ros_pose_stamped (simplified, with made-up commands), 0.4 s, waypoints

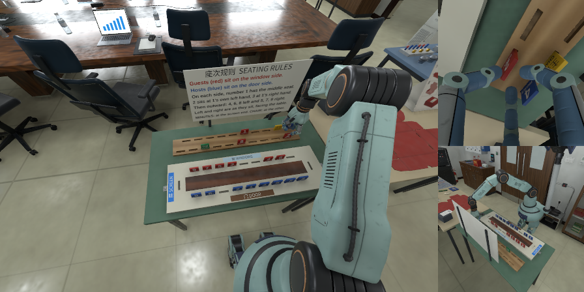R 553 -215 60, -1 -1 -100, 100 9 -1, 28, tips 0 -22 146, 19 11 147, -18 11 146. Base. Camera 43 205 719, 55 -4 -83, -7 -100 0
pose: {position: {x: 0.5526, y: -0.2154, z: 0.0599}, orientation: {x: -0.675, y: -0.738, z: 0.005, w: 0.002}}
gripper: {position: 0.0277}
thumb: {thumb_x: 0.0000, thumb_y: -0.0223, thumb_z: 0.1463}
index: {index_x: 0.0187, index_y: 0.0108, index_z: 0.1466}
middle: {middle_x: -0.0185, middle_y: 0.0113, middle_z: 0.1461}
base: {forward: 0.0000, left: 0.0000, turn_left: 0.000}

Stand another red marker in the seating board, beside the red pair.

pose: {position: {x: 0.5523, y: -0.2154, z: 0.0480}, orientation: {x: -0.675, y: -0.738, z: 0.004, w: 0.000}}
gripper: {position: 0.0222}
thumb: {thumb_x: 0.0000, thumb_y: -0.0183, thumb_z: 0.1463}
index: {index_x: 0.0147, index_y: 0.0088, index_z: 0.1466}
middle: {middle_x: -0.0154, middle_y: 0.0093, middle_z: 0.1461}
base: {forward: 0.0001, left: 0.0000, turn_left: 0.000}
